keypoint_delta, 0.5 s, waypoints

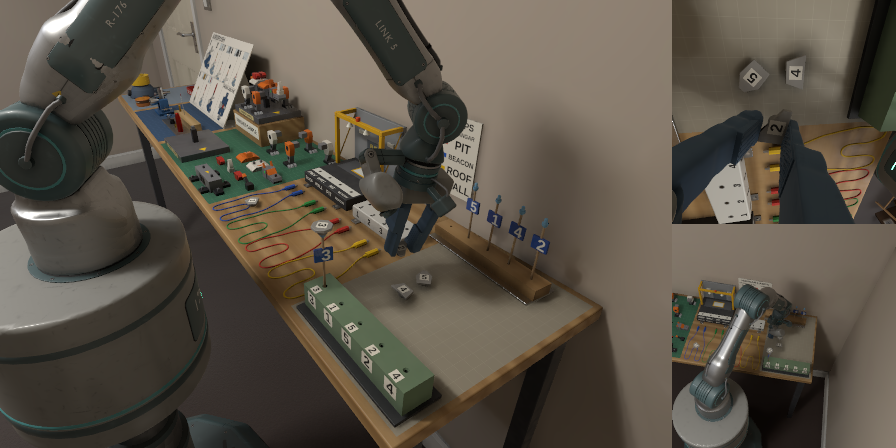R 94 428 627, -19 98 6, -95 -16 -27, 24. Base. Camera 1313, -1 52 85, 100 2 0

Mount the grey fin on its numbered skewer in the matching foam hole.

R601428474489497504535504538 B500500500
